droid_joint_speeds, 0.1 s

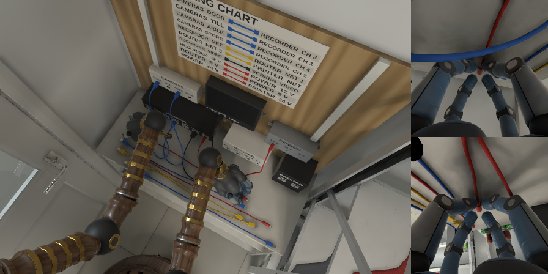R joints -31 26 18 71 -39 -102 68, 694 -177 29, 0 -51 -86, 52 -74 44, 20, tips 0 -20 179, 20 0 179, 0 20 179, -19 0 179. L joints -31 30 45 72 -50 -88 47, 721 350 30, -1 51 -86, -51 -74 -43, 19, tips 0 20 179, 20 0 179, 0 -19 179, -19 0 179. Torso joints 530. Base. Camera 409 -166 1264, 33 17 -93, 48 -88 0

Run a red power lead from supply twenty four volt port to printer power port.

[0.01, -0.06, -0.03, 0.09, 0.02, 0.04, -0.15, 0.93, 0.000, 0.026, -0.001, -0.035, 0.004, 0.002, 0.001, -0.031, 0.000, 0.031, -0.001, 0.000, -0.07, -0.18, -0.04, 0.22, 0.16, 0.09, -0.30, 0.94, 0.000, -0.030, 0.000, -0.029, 0.001, 0.000, 0.000, 0.026, 0.000, 0.026, 0.001, 0.000, 0.001, 0.000, 0.000, 0.00]
